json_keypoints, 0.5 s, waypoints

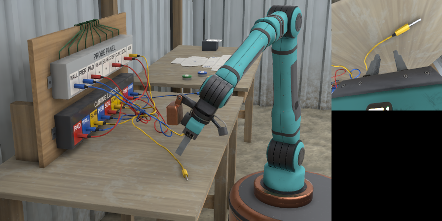R 536 503 69, 46 -14 -88, 28 96 0, 38. Camera 594 1914 637, -1 -95 -30, -100 1 -1
{"arm": {"points": [480.9, 519.7, 174.3, 528.0, 475.2, 69.2, 544.4, 530.7, 69.0]}}

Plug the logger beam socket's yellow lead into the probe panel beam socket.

{"arm": {"points": [472.0, 472.4, 176.3, 547.3, 484.3, 79.2, 517.1, 533.7, 79.1]}}
